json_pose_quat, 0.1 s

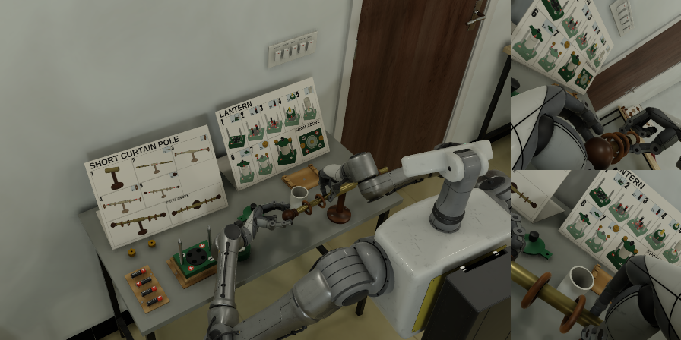R 536 -39 135, 0 0 -100, 100 10 0, 4, tips 16 36 134, 17 64 135, 7 49 67, -11 46 60. L 522 120 130, -36 -93 1, -93 36 11, 46, tips 14 -20 134, 26 -82 135, 7 -81 135, -11 -43 71. Base. Camera -489 763 1441, 65 -34 -68, -45 -89 1
{"right": {"position": [0.536, -0.039, 0.135], "rotation": [0.001, -0.671, -0.741, 0.000], "gripper": 0.004, "thumb": [0.016, 0.036, 0.134], "index": [0.017, 0.064, 0.135], "middle": [0.007, 0.049, 0.067], "ring": [-0.011, 0.046, 0.060]}, "left": {"position": [0.522, 0.120, 0.130], "rotation": [0.606, 0.430, -0.558, 0.369], "gripper": 0.046, "thumb": [0.014, -0.020, 0.134], "index": [0.026, -0.082, 0.135], "middle": [0.007, -0.081, 0.135], "ring": [-0.011, -0.043, 0.071]}, "base": [0.000, 0.000, 0.000]}

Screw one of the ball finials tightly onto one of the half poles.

{"right": {"position": [0.537, -0.041, 0.135], "rotation": [0.001, -0.672, -0.741, 0.000], "gripper": 0.000, "thumb": [0.021, 0.069, 0.119], "index": [0.024, 0.034, 0.120], "middle": [0.007, 0.049, 0.068]}, "left": {"position": [0.524, 0.121, 0.127], "rotation": [0.735, 0.493, -0.384, 0.265], "thumb": [0.013, -0.020, 0.134], "ring": [-0.011, -0.044, 0.071]}}
